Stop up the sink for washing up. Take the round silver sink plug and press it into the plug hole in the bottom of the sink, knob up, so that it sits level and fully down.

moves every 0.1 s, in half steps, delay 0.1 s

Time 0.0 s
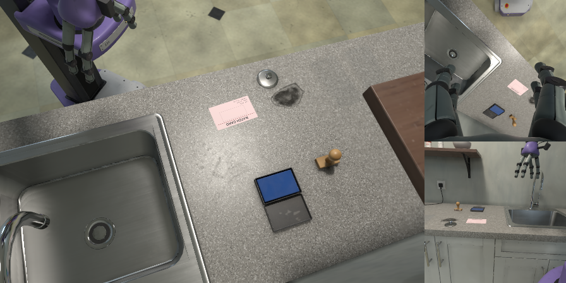C568 R454625349500600500545500589126t518426647i518574647m482574647r482426647e413568421

hold
R506502501t500506500i500494500m500494500r500506500
R515506506499502498500t500512500i500489500m500489500r500511500
R534512512499504498500t500511500i500489500m500489500r500511500
R553518519497504495500t500509499i500490499m500490499r500510499
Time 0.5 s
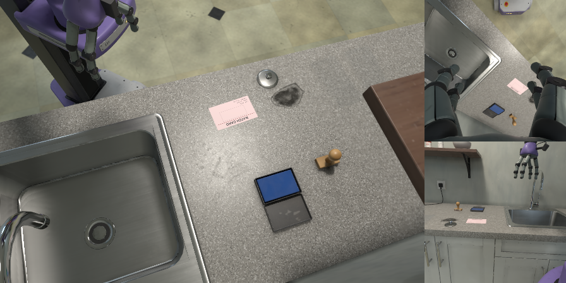C568 R457626350501600499546500589114t518435647i518565647m482565647r482435647e413568422

R573526523496506493500t500506500i500489500m500489500r500511500
R586530528494508492500t500505500i500489500m500489500r500511500
R592532529494510492500t500505500i500488500m500488500r500512500
R596534530494510492500t500507500i500489500m500489500r500511500
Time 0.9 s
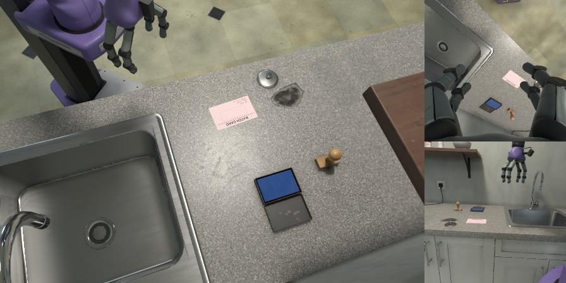C568 R474632355505600496551501586092t518444647i518552647m482552647r482448647e416569422

R594534530494508490500t500508500i500489500m500489500r500511500
R594534530494508490500t500508500i500488500m500488500r500512500
R594534530494510490500t500509500i500488500m500488500r500512500
R596534530494510490500t500509500i500488500m500488500r500512500
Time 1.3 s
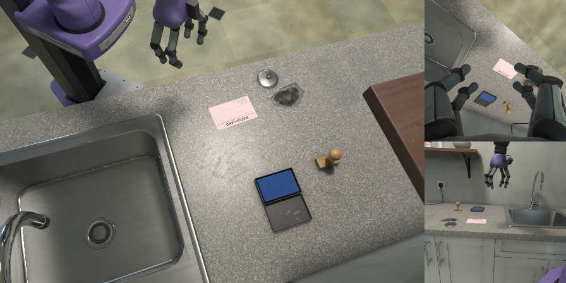C568 R495640362511599491557502582068t518454647i518538647m482538647r482462647e422570420

R594534530492510490500t500509500i500495500m500495500r500505500
R594534530494508490500t500511500i500495500m500495500r500505500
R593532532494508490500t500505500i500498500m500498500r500502500
R596534530494510492500t500506499i500487497m500487497r500513497
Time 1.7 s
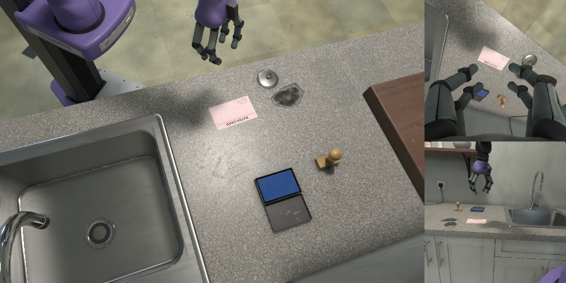C568 R516648368516598485563501578047t518466647i518529647m482529647r482471647e432574417

R594536530494510490500t500503500i500499500m500499500r500501500
R594538530492508490500t500504499i500497499m500497499r500503499
R590542529492508490500t500503500i500505501m500505501r500495501
R588548529494508490500
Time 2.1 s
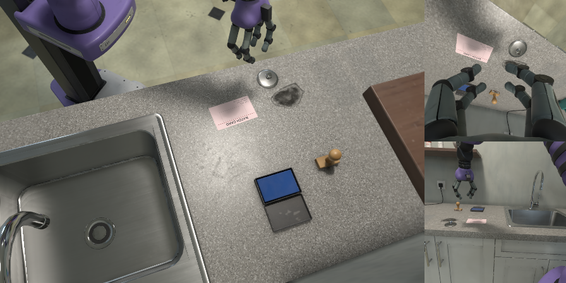C568 R537656375521595479568501573038t518470646i518524646m482524646r482476646e446580417

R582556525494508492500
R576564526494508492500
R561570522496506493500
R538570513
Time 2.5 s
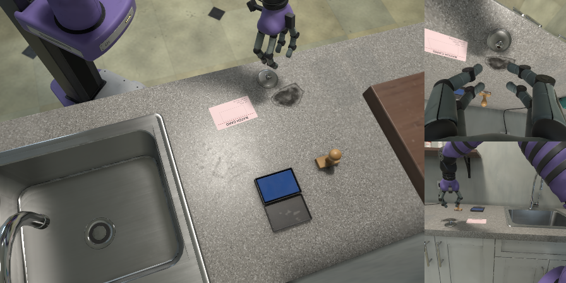C568 R557671381525593473573500568040t518472646i518528647m482528647r482473647e463592419

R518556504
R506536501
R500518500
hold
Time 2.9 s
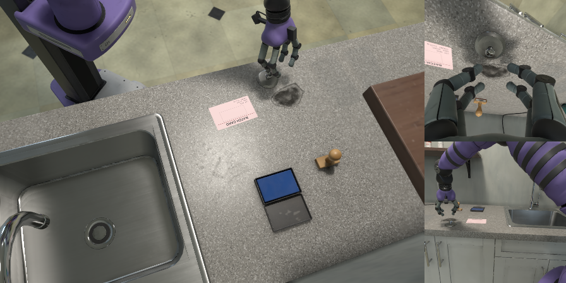C568 R559680382525593473573500568040t518472646i518528647m482528647r482472647e467595419

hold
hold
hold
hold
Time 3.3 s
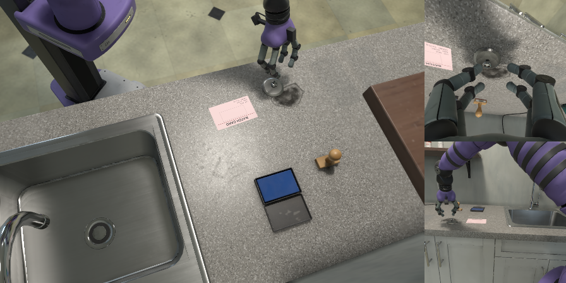C568 R559681382525593473573500568040t518472646i518528647m482528647r482472647e467595419

R501502494
R503502486
R506504475
R508508465
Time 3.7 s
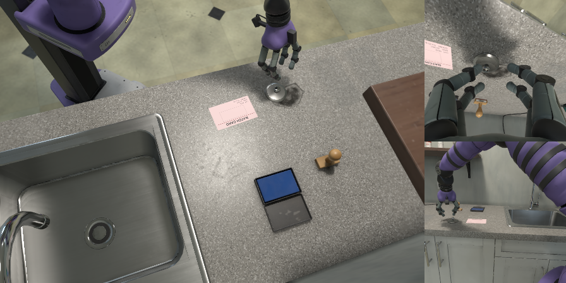C568 R560681379525593473573500568040t518472646i518528647m482528647r482472647e467596418

R512518456
R513526452
R508534465
R505534481
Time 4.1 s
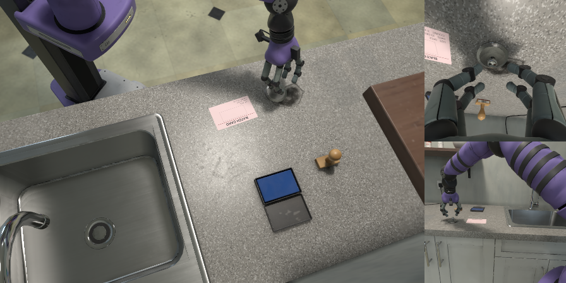C568 R562687369525593473573500568040t518472646i518528647m482528647r482472647e471603411

R502526492
R500516498
R500506500
hold
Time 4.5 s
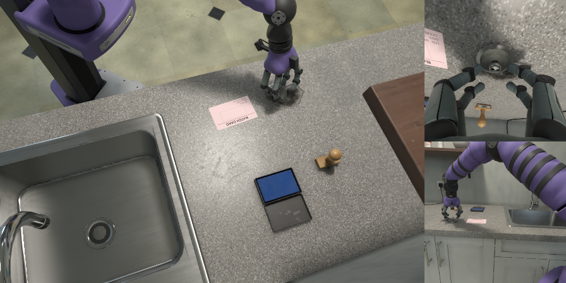C568 R563691368525593473573500568040t518472646i518528647m482528647r482472647e472605411

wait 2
Rt500505500i500495500m500495500r500505500
Rt500510500i500489500m500489500r500511500
Rt500511500i500488500m500488500r500512500
Rt500511500i500489500m500489500r500511500
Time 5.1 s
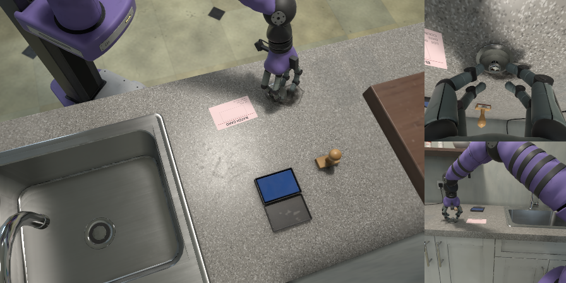C568 R563691368525593473573500568030t518477646i518523647m482523647r482477647e472605411

Rt500503499i500495498m500495498r500505498
Rt500507497i500489495m500490495r500510495
Rt500511495i500482492m500485493r500515493
Rt500513495m500486494r500514494
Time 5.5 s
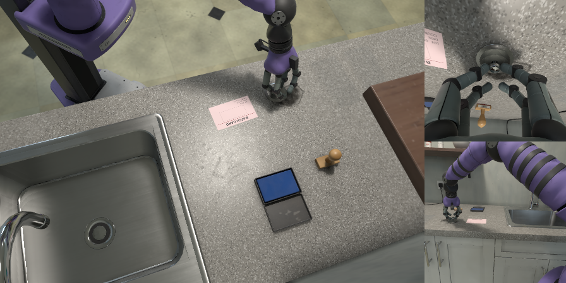C568 R563691368525593473573500568016t518483646i518516646m482512645r482488645e472605411

Rt500514494i500482492m500490496r500510496
Rt500514495i500482493
hold
hold
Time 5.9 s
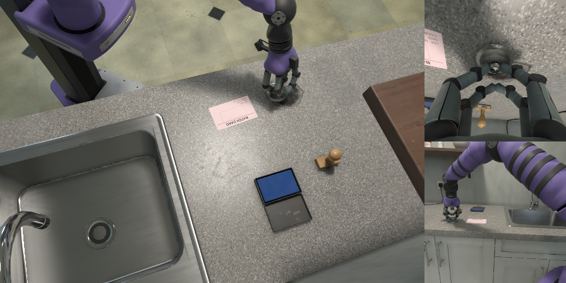C568 R563691368525593473573500568015t518485646i518515646m482506642r482494642e472605411

hold
R496488499
R493476496
R484456490
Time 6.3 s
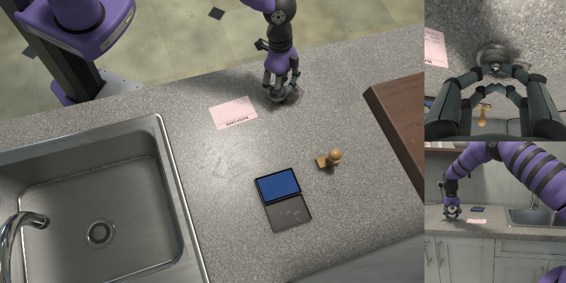C568 R562688368526593472573500568015t518485646i518516646m482506642r482494642e471604411

R472442481
R448444465500504500500
R429456453500508500500
R418474446500510500500
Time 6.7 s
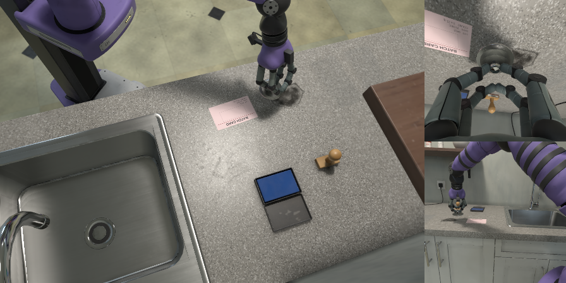C568 R551677361525593471575500566015t518485646i518516646m482506642r482494642e462595409

R413488443502512500500
R411496442501514502500
R411498442500514502500
R411498442500514500500
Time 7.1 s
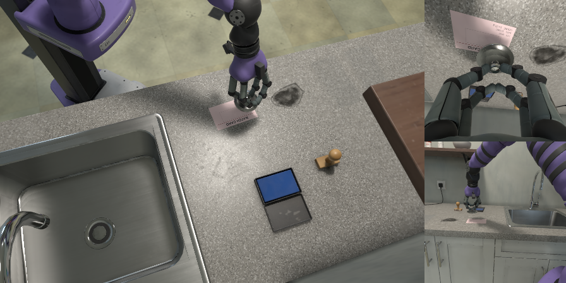C568 R532676348522593469581500558015t518485646i518516646m482506642r482494642e451587406

R411500442500514500500
R413500443500514500500
R412498445500514502500
R411498442500514502500
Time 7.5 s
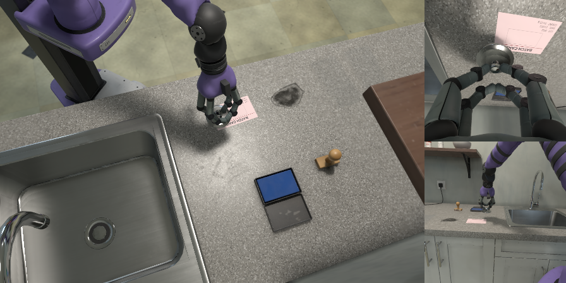C568 R515676337519593468586500550015t518485646i518516646m482506642r482494642e444584404

R411500442500514500500
R411500442500514500500
R411498442500514500500
R413498443500514500500
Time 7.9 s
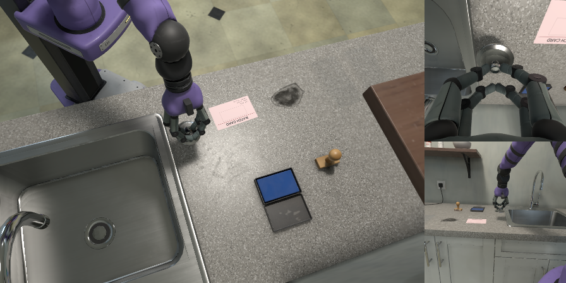C568 R494676324515593466591500541015t518485646i518516646m482506642r482494642e436581401

R413500443500514500500
R411500442500514500500
R411498442500514500500
R411498442500514502500
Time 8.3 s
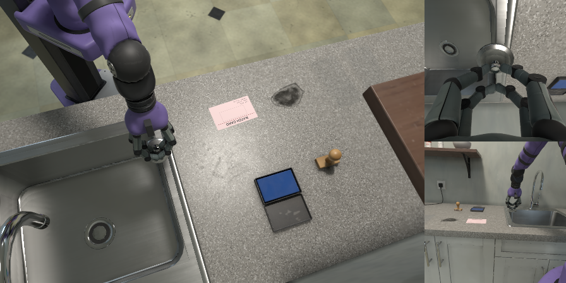C568 R475676311512593464595500531015t518485646i518516646m482506642r482494642e429581397

R413500443500514502500
R413508441500514500500
R414516439500512500500
R420526438500510500500
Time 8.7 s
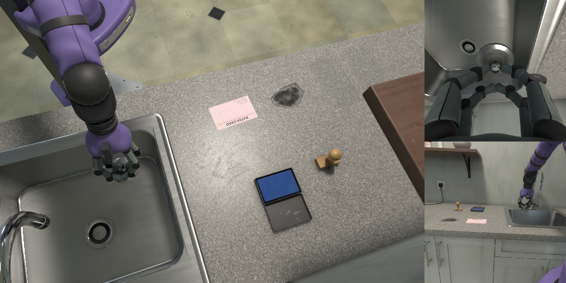C568 R455677298507593464598500521015t518485646i518516646m482506642r482494642e423582391

R426538440500506500500
R436554440
R443566444498502500500
R456578449
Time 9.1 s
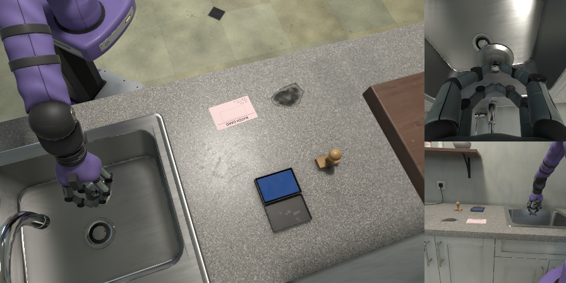C568 R438689283506593463599500516015t518485646i518516646m482506642r482494642e416592377

R468586453
R479592456
R489594460
R494594466
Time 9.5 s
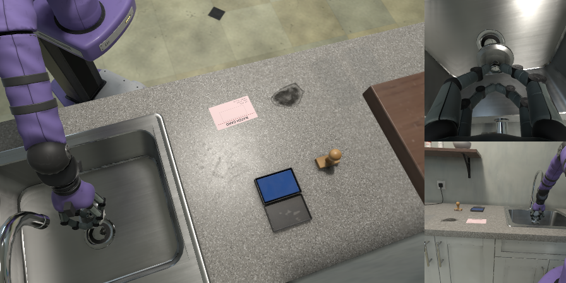C568 R433707274506593463599500516015t518485646i518516646m482506642r482494642e415602368

R495590470
R496574474
R498556481
R499538487
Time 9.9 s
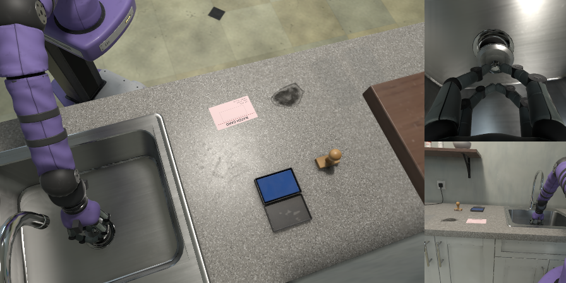C568 R432726267506593463599500516015t518485646i518516646m482506642r482494642e415619357

R498526491
R499512496
hold
R500498500
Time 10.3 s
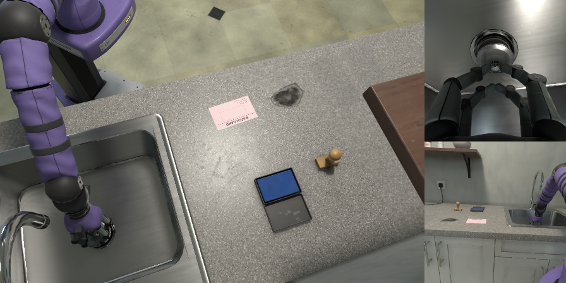C568 R432730266506593463599500516015t518485646i518516646m482506642r482494642e415623355

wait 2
R497502503
R497506505
R497508505
R499508504
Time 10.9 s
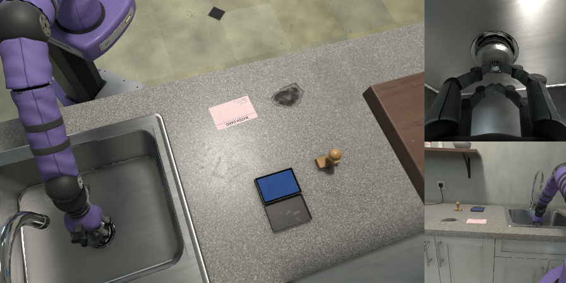C568 R431731267506593463599500516015t518485646i518516646m482506642r482494642e415623355

R500508502
R500510502
R500510502
R500510500
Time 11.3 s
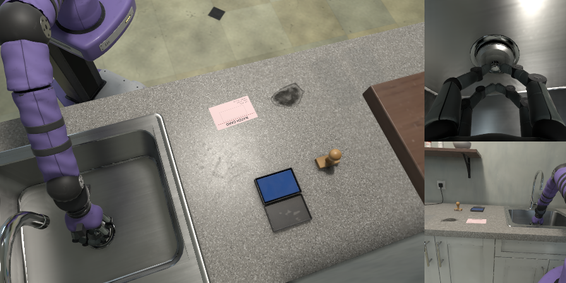C568 R431733267506593463599500516015t518485646i518516646m482506642r482494642e415624355

R500510500
R500512500
R500516500
R500520502
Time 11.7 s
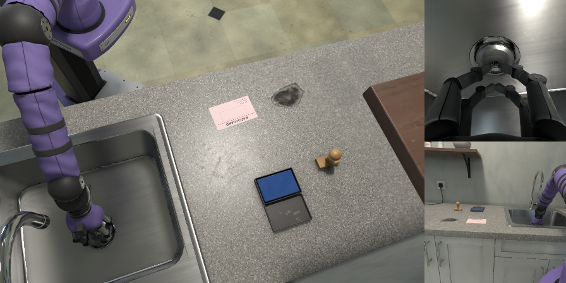C568 R431734267506592462599500516014t518485646i518516646m482506642r482494642e415624355

R500522502
R500522502
R500500500
hold
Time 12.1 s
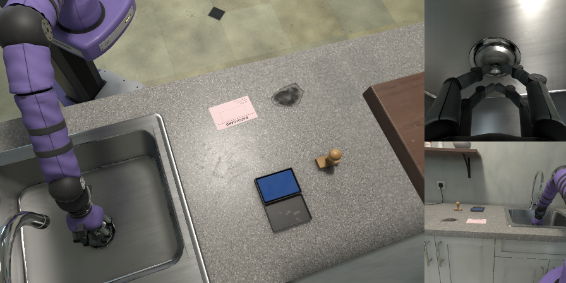C568 R431735267506593463599500516014t518485646i518516646m482506642r482494642e415625354

Ri500480492
hold
hold
hold
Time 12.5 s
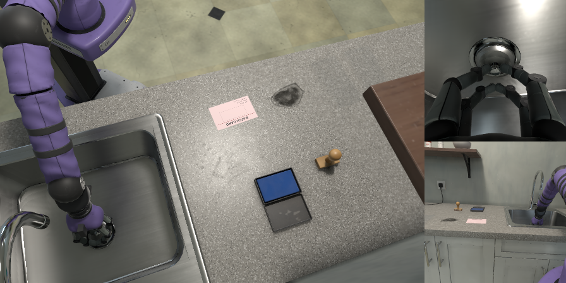C568 R431735267506593463599500516014t518485646i518515646m482506642r482494642e415625354

R500500502t500506497i500490496m500495498r500505498
R500498502t500501500i500499500m500499500r500501500
R498496500t500499500i500501500m500501500r500499500
R498494500t500499500i500501500m500502500r500498500
R500486500t500498500i500502500m500502500r500498500
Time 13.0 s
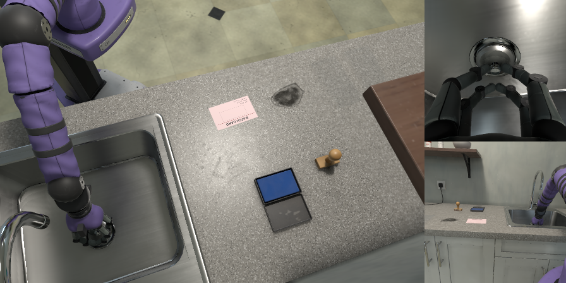C568 R431734267506593463599500516018t518483647i518517647m482507643r482493643e415625355

R500476500t500498500i500502500m500503500r500497500
R500460502t500492500i500508500m500512502r500488502
R499442504t500487500i500513500m500519503r500481503
R500420510t500483500i500517500m500524503r500476503
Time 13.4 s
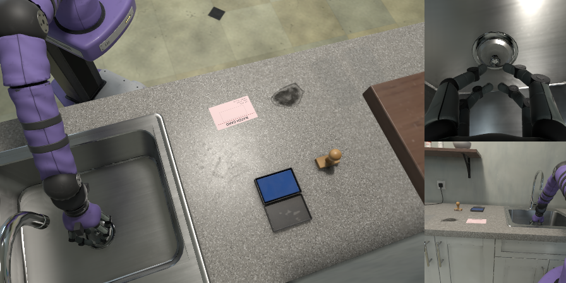C568 R431727267506593463599500516029t518477647i518522647m482515644r482485644e414621356

R498410518i500513500m500519502r500481502
R494408527t500493500
R494410536
R493414546
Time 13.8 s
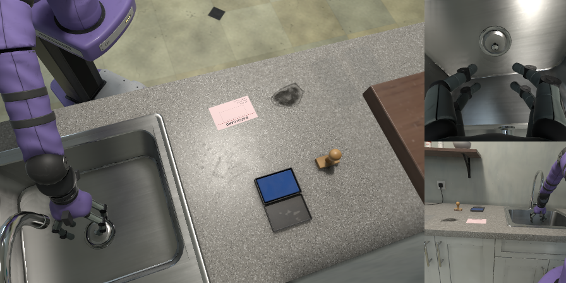C568 R430708272506592462599500516058t518463647i518537647m482536647r482464647e413607363

R492420552m500501500r500499500
R491432547m500501500r500499500
R493446539
R496464526
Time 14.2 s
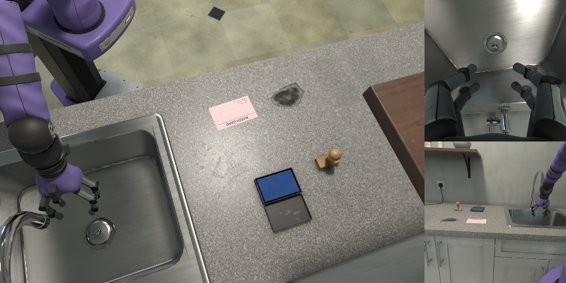C568 R429692283506592462599500516059t518462647i518537647m482537647r482463647e410593375

R496478516502500500500
hold
R500498502
hold
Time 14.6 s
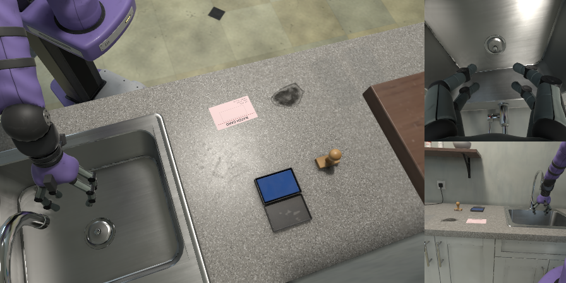C568 R428688286506593463599500516059t518462647i518537647m482537647r482463647e410588380

hold
hold
hold
hold
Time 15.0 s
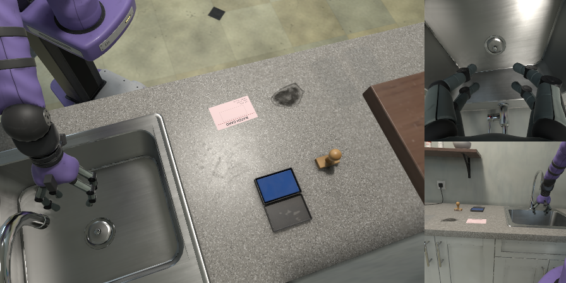C568 R428688286506593463599500516059t518462647i518537647m482537647r482463647e410588380

hold
hold
hold
hold
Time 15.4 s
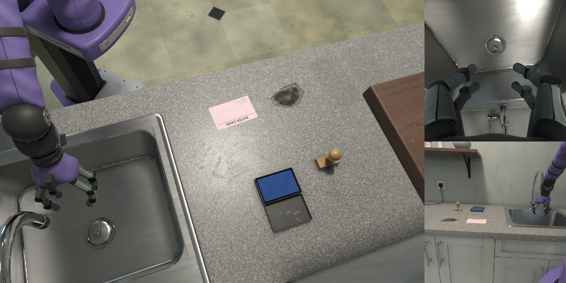C568 R428688286506593463599500516059t518462647i518537647m482537647r482463647e410588380

done
